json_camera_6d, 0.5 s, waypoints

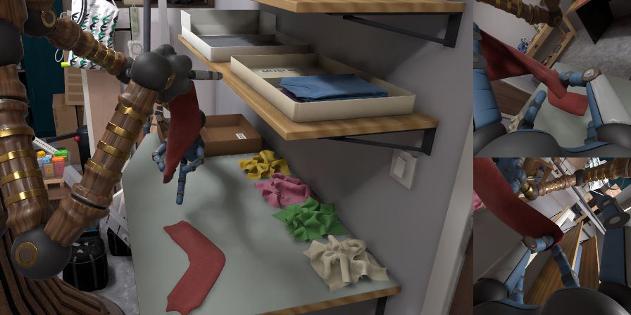R -163 -217 1152, 2 -17 98, 3 -98 -17, 0, tips 0 -10 180, 116 0 177, -3 9 181, -115 0 177. L -184 31 1307, -13 58 -81, -99 -7 11, 44, tips 0 32 179, 146 0 157, 0 -32 179, -145 0 158. Camera 1552, 3 -91 -41
{"right": {"position": [-0.163, -0.217, 1.152], "rotation": [-0.999, -0.037, 0.011, 0.035, -0.984, -0.175], "gripper": 0.000, "thumb": [0.000, -0.010, 0.180], "index": [0.116, 0.000, 0.177], "middle": [-0.003, 0.009, 0.181], "ring": [-0.115, 0.000, 0.177]}, "left": {"position": [-0.184, 0.031, 1.307], "rotation": [-0.002, -0.814, -0.581, -0.992, -0.074, 0.107], "gripper": 0.044, "thumb": [0.000, 0.032, 0.179], "index": [0.146, 0.000, 0.157], "middle": [0.000, -0.032, 0.179], "ring": [-0.145, 0.000, 0.158]}}

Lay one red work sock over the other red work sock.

{"right": {"position": [-0.163, -0.217, 1.152], "rotation": [-0.999, -0.037, 0.011, 0.034, -0.984, -0.174], "gripper": 0.000, "thumb": [0.000, 0.022, 0.157], "index": [0.115, 0.000, 0.177], "middle": [0.000, -0.035, 0.144], "ring": [-0.115, 0.000, 0.177]}, "left": {"position": [-0.187, 0.030, 1.307], "rotation": [-0.002, -0.814, -0.581, -0.992, -0.074, 0.107], "gripper": 0.033, "thumb": [0.000, 0.027, 0.179], "index": [0.146, 0.000, 0.158], "middle": [0.000, -0.026, 0.179], "ring": [-0.145, 0.000, 0.158]}}
